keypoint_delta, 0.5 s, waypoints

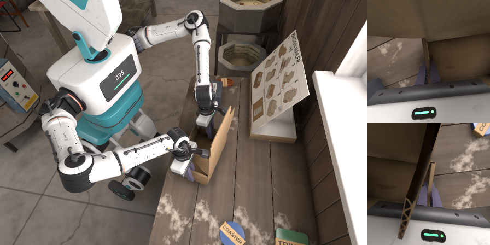R -30 851 385, 14 99 -6, -44 0 -90, 9. L 66 854 589, 13 99 -6, -43 0 -90, 9. Base. Camera 1634, -6 79 62, 100 7 0

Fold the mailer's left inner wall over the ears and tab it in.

R501498500508501520488501480 L501499499489500482507500521 B500500500
